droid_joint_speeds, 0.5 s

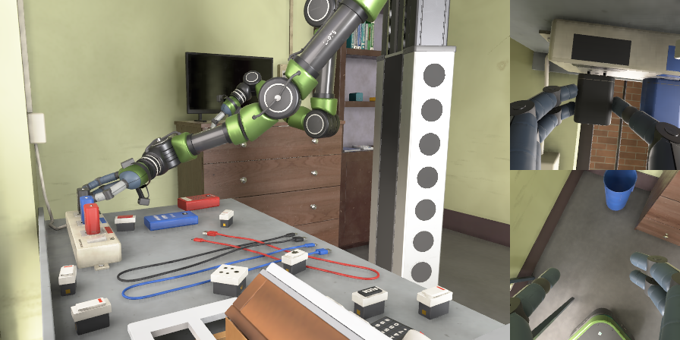R joints 45 -4 127 46 -95 89, 442 -448 903, 41 -26 -87, -62 -79 -6, 82, tips 0 -50 145, 12 49 146, -12 49 146. L joints -17 32 39 -76 -76 3, 768 205 794, 87 34 -37, -37 93 -2, 35, tips 0 25 143, 12 -27 145, -12 -27 146. Torso joints 579. Base. Camera 481 1159 1003, -11 -98 -16, -99 11 0

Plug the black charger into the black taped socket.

[-0.01, 0.01, -0.01, -0.01, 0.00, 0.01, 0.35, 0.000, 0.000, 0.000, 0.000, 0.000, 0.000, 0.000, 0.000, 0.000, 0.00, 0.08, -0.19, -0.03, 0.03, 0.11, 0.84, 0.000, -0.004, -0.007, 0.000, -0.004, 0.005, 0.000, -0.002, 0.005, -0.001, 0.000, 0.000, 0.000]
